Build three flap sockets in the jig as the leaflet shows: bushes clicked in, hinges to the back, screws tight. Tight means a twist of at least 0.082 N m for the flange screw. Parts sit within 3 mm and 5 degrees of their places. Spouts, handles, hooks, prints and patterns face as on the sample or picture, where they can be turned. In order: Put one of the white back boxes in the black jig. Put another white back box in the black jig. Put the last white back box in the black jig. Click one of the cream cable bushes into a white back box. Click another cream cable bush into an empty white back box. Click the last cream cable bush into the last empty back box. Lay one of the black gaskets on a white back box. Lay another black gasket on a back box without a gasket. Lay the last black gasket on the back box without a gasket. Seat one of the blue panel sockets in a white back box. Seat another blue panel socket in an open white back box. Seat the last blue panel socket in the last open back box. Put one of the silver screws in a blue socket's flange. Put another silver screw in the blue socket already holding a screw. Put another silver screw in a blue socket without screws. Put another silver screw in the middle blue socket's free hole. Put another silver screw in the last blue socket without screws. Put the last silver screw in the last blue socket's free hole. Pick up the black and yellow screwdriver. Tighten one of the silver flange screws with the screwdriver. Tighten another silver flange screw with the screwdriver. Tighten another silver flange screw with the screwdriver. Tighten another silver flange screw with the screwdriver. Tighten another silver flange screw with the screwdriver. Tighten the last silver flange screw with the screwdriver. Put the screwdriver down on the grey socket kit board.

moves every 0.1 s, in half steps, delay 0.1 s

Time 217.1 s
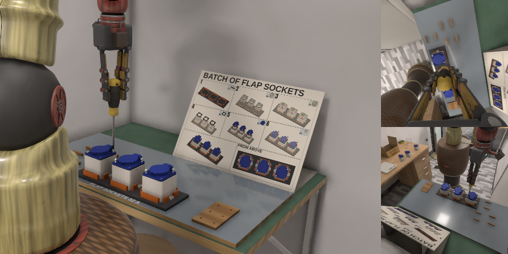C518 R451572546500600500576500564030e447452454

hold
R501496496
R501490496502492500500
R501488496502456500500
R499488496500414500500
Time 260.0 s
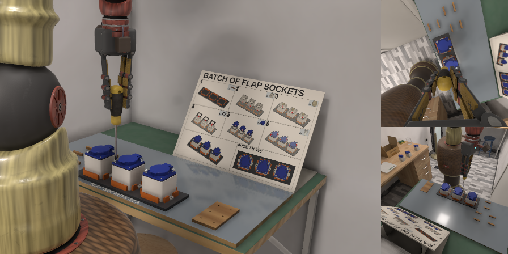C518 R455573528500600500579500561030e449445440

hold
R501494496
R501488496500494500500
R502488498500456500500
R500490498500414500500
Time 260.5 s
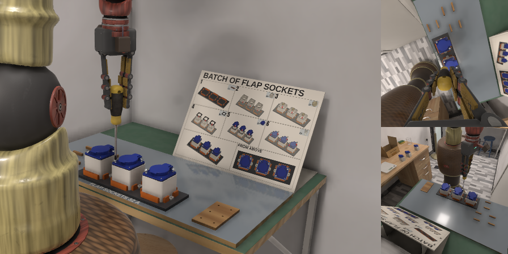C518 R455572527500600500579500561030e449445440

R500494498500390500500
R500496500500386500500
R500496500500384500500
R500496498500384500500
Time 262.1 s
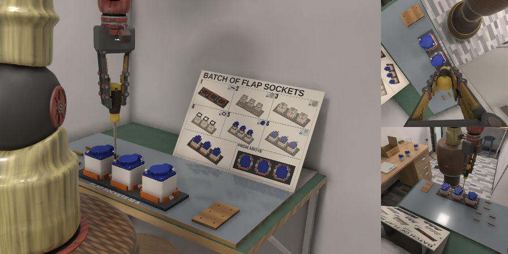C518 R455571528500600499419500442030e448445440

R501496496500384500500
R501496496500386500500
R501496496500386500500
R501496496500386500500
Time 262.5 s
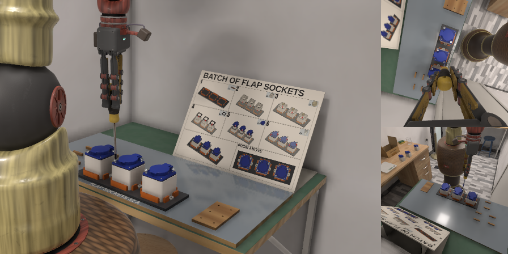C518 R455571528500600500486500401030e448445440

R501496496500384500500
R501496496500392500500
R503502495500430500500
R501508496500478500500
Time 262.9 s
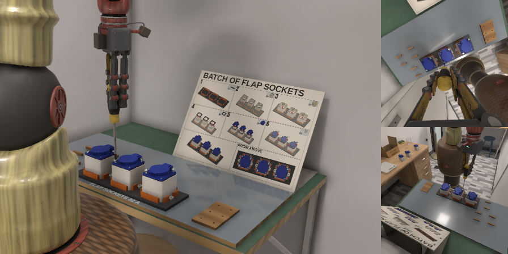C518 R455571527500600500561500421030e448445440

R499508496500540500500
R500502498500586500500
R500500498500610500500
R500500498500616500500
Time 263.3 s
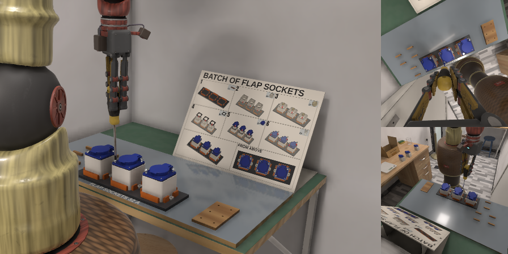C518 R455573527500600500547500412030e448445440

R500500498500618500500
R500500498500616500500
R500500498500616500500
R502500498500616500500
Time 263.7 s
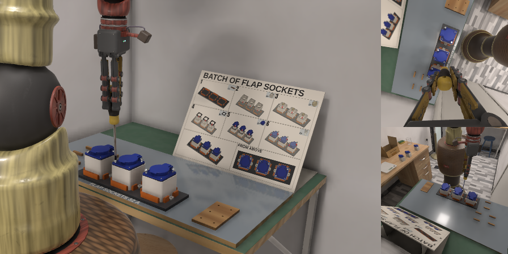C518 R454573528500600500469500405030e448445441

R502500498502618500500
R502500498502618500500
R502500498500618500500
R502500498500616500500
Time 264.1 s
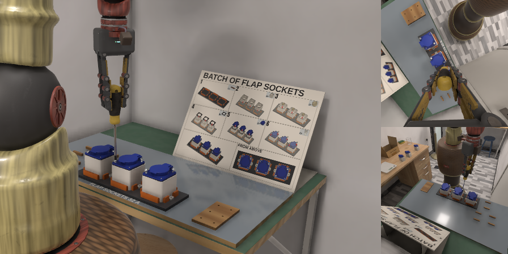C518 R455573528500600500410500457030e448445441

R502500498500616500500
R501500496502616500500
R503500495502618500500
R503500495502618500500
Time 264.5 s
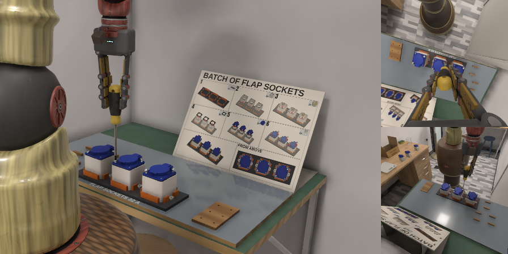C518 R455573528500600500406501535030e448446441

R504500497500618502500
R502500498500616500500
R501500496500616500500
R501500494502616500500
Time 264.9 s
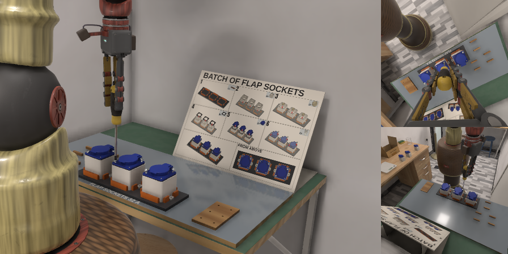C518 R455573528500600499461501592030e449446441

R501500494502618500500
R501500494502618500500
R501500496500618500500
R501500496500610500500
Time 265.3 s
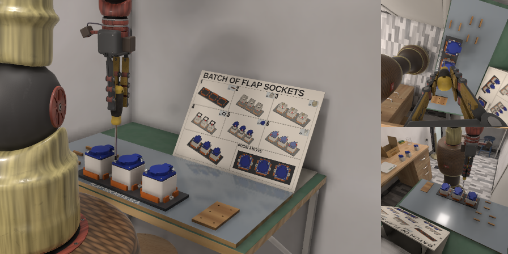C518 R455573528500600500540500592030e449445441

R501500496500572500500
hold
R501500496502506500500
hold
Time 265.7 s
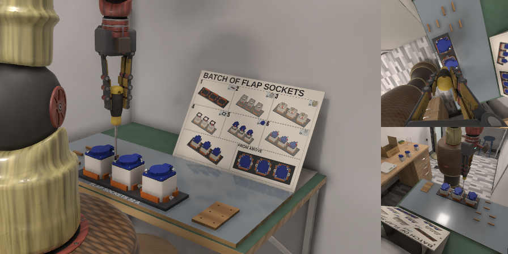C518 R455573528500600500580500561030e449445441

hold
R502494498
R502488498500494500500
R502488498500456500500
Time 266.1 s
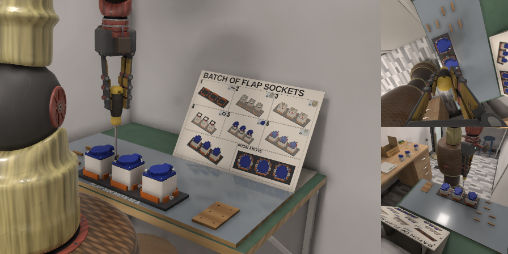C518 R455573528500600500580500560030e449445440

R502490498500414500500
R500494498500390500500
R500496498500386500500
R500496498500386500500
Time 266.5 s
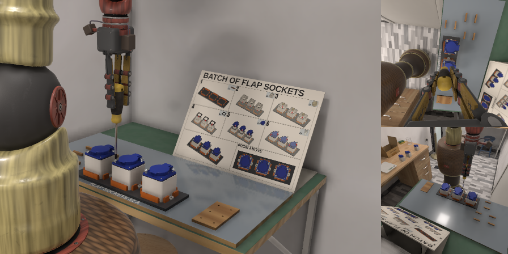C518 R455572528500600500533500595030e449445440

R500496498500384500500
R500496498500384500500
R500496498500384500500
R500496498500386500500
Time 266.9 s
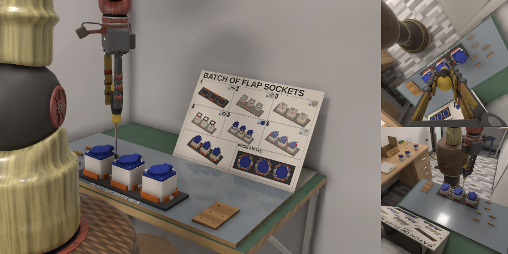C518 R455572528500600500454500589030e448445440

R498496498500386500500
R497496496500386500500
R499496496500384500500
R499496496500384500500
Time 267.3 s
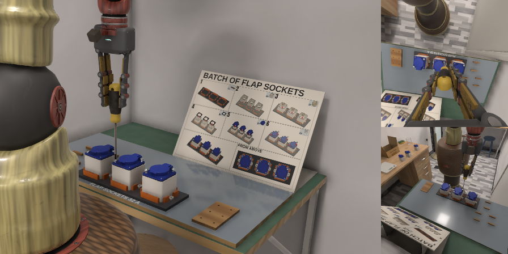C518 R455572528500600500404500528030e448445440

R499496496500384500500
R499496496500386500500
R499496496500386500500
R499496494500386500500
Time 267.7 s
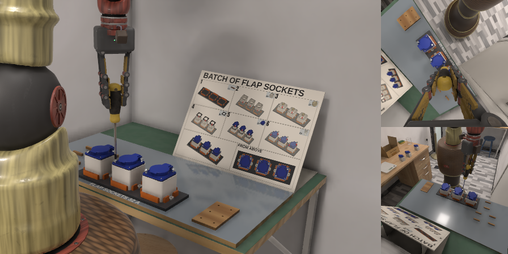C518 R455572528500600500413500450030e448445440

R501496494500384500500
R501496494500384500500
R501496496500384500500
R501496496500386500500
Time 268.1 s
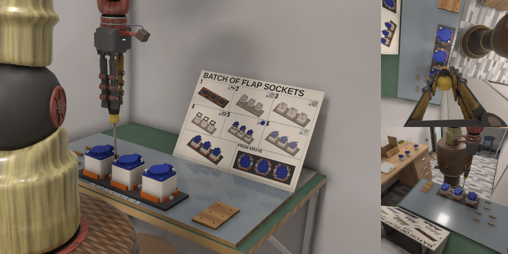C518 R455572528500600500476500403030e448445440

R501496496500386500500
R501496496500384500500
R501498496500392500500
R501502496500430500500
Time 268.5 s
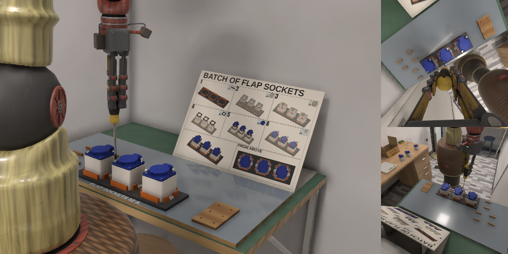C518 R455572527500600500554500416030e448445440

R501508496500478500500
R502506498500540500500
R501502496500586500500
R500500498500610500500
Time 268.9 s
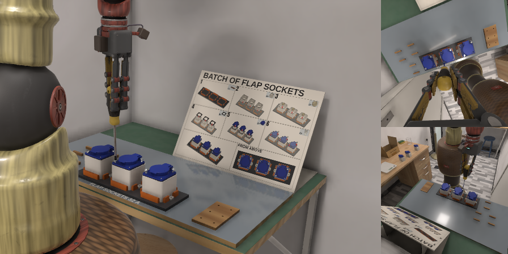C518 R455573527500600500555500417030e448445440

R500500498500616500500
R500500498500618500500
R500500498500618500500
R500500498500616500500
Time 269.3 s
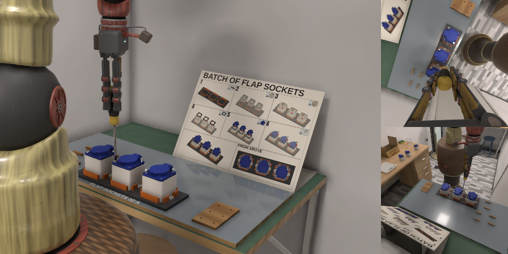C518 R455573528500600500479500402030e448445440

R500500498500616500500
R502500498500616500500
R502500498500618500500
R502500498500618500500
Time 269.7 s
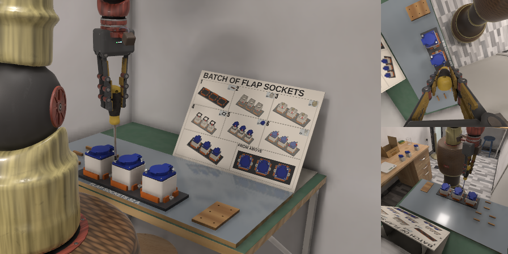C518 R455573528500600500415500447030e448445441

R502500498500616500500
R504500497502616500500
R503500495502618500500
R503500495502618500500
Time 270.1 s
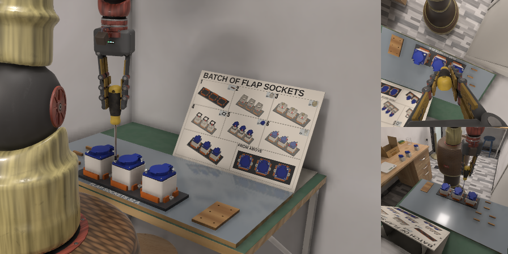C518 R455573528500600500403500525030e448446441

R503500495500616500500
R504500497500616500500
R501500496500618500500
R501500496500618500500
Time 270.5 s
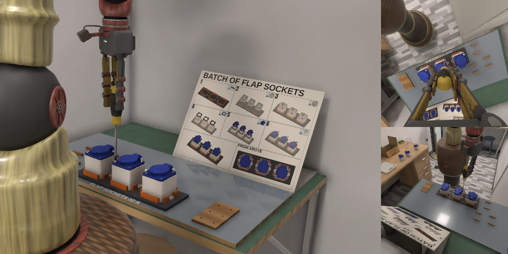C518 R455573528500600500451500587030e449446441

R501500494502616500500
R501500494502616500500
R501500494500618500500
R501500496500618500500
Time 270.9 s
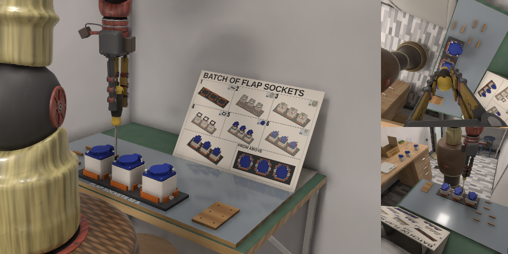C518 R455573528500600500530500595030e449445441

R501500496500610500500
R501500496500572500500
hold
hold
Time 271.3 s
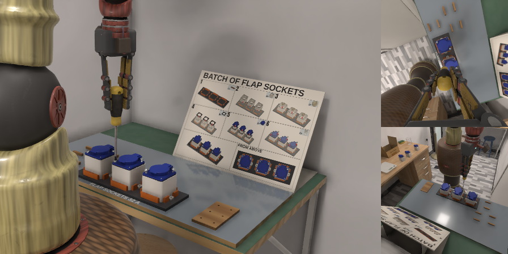C518 R455573528500600500579500561030e449445441

hold
R501494496
R501488496502494500500
R502488498502458500500
R502490498500414500500
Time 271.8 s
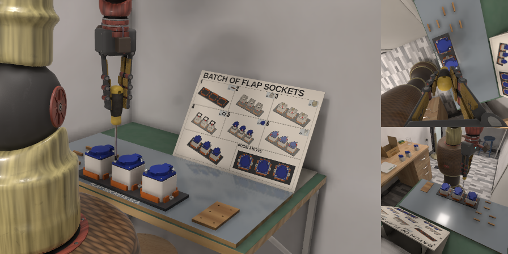C518 R455572528500600500577500564030e449445440

R500494498500390500500
R500496500500386500500
R500496498500386500500
R500496498500384500500
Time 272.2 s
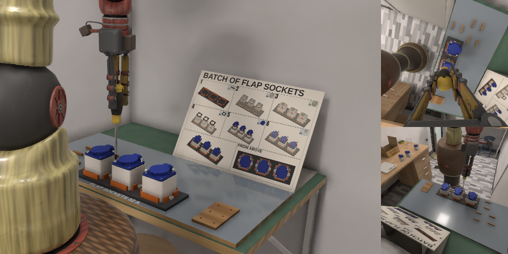C518 R455572528500600500513500599030e449445440

R500496498500384500500
R500496498500386500500
R500496498500386500500
R500496498500386500500
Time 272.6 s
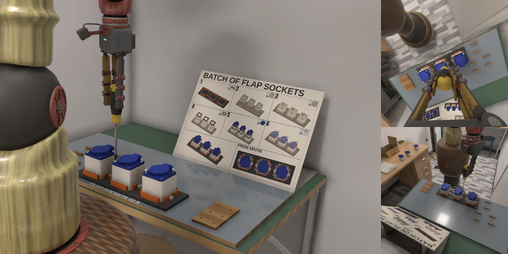C518 R455572528500600500437500578030e449445440

R499496496500384500500
R497496496500384500500
R497496496500384500500
R499496496500386500500
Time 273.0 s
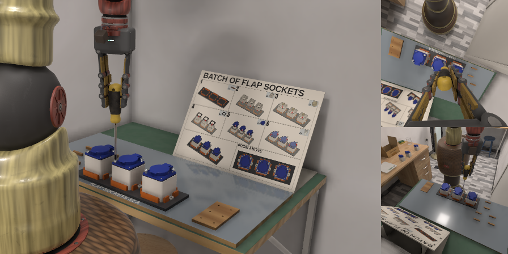C518 R455572528500600500400500508030e448445440

R499496496500386500500
R499496496500384500500
R499496494500384500500
R501496494500386500500
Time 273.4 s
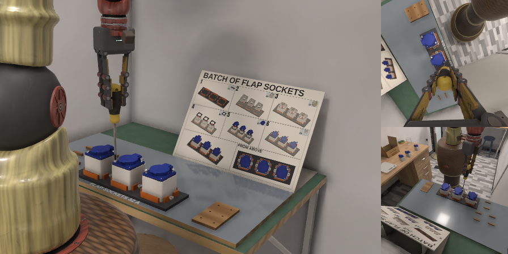C518 R454572528500600500425500433030e448445440

R501496494500386500500
R501496496500384500500
R501496496500384500500
R501496496500384502500
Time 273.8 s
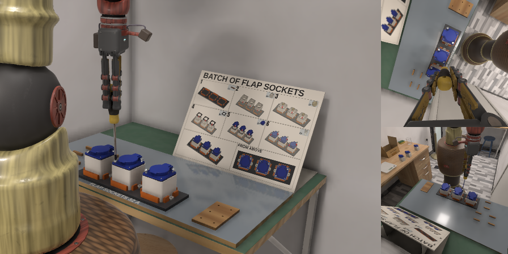C518 R455572528500600500496500400030e448445440

R501496496500386502500
R503498495500392500500
R503502495502430500500
R501508496502478500500
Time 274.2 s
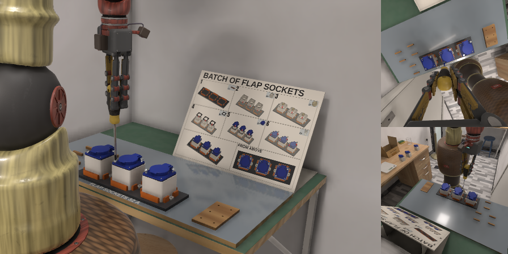C518 R455572527500600500567499426030e448445440

R499506496500540500500
R500502498500586500500
R500500498500612500500
R500500498500616500500
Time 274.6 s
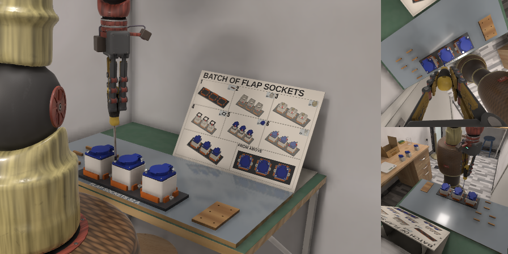C518 R455573527500600500539500408030e448445440

R500500498500616500500
R500500498500616500500
R500500498500618500500
R500500498500618500500
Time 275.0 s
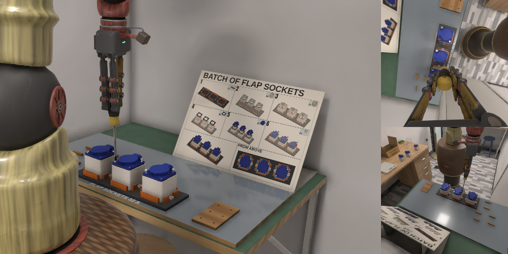C518 R454573528500600500460500408030e448445441

R502500498500618500500
R502500498500618502500
R502500498500618502500
R502500498500616500500
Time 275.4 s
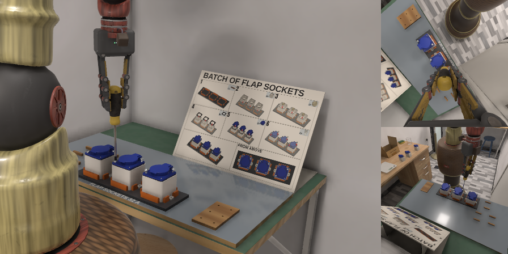C518 R455573528500600500406500466030e448446441

R502500498500616500500
R502500498500618500500
R503500495502618500500
R503500495502616500500
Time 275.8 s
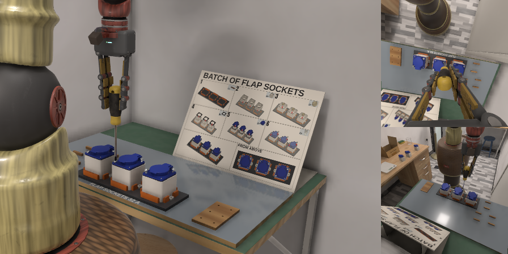C518 R455573528500600499410501545030e448446441

R503500495502616500500
R503500495500618500500
R501500496500618500500
R501500496500618500500
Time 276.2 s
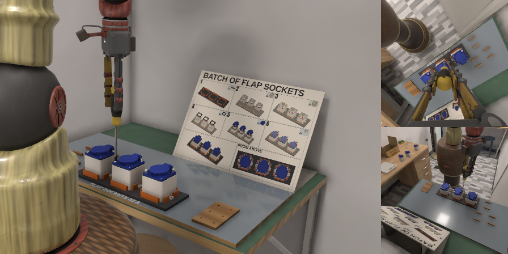C518 R455573528500600500470500595030e449446441

R501500494502618500500
R501500494502618500500
R501500494502616500500
R501500496500610500500
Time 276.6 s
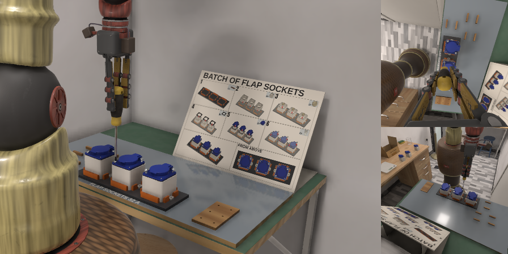C518 R455573528500600500549500587030e449445441

R501500496500572500500
R501500496500532500500
hold
hold
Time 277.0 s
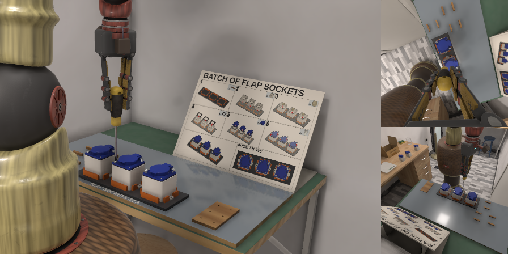C518 R455573528500600500580500560030e449445441

R501494496
R502488498500492500500
R502488498500456500500
R500490498500414500500
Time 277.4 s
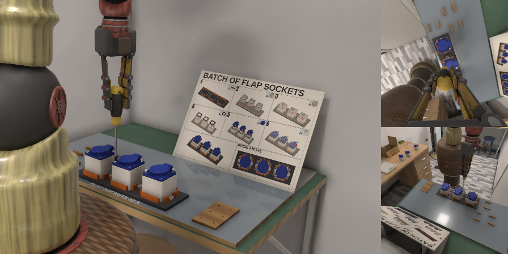C518 R455573528500600500577500564030e449445440

R500496498500390500500
R500496500500386500500
R500496498500386500500
R500496498500386500500
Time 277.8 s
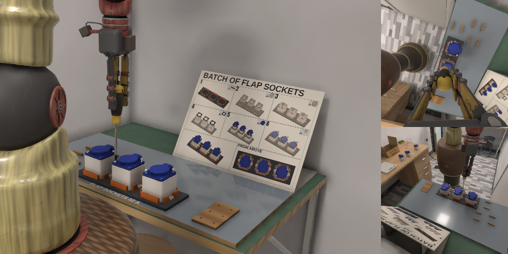C518 R455572528500600500513500599030e449445440

R500496498500384500500
R500496498500384500500
R500496498500384500500
R500496498500386500500
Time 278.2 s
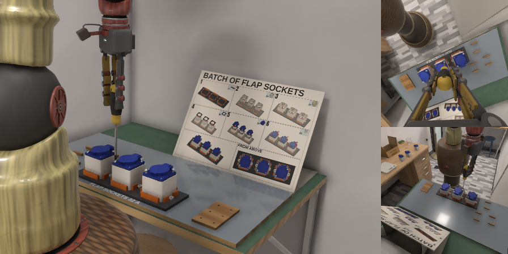C518 R455572528500600500437500578030e448445441

R499496496500386500500
R499496496500384500500
R499496496500384500500
R499496496500386500500
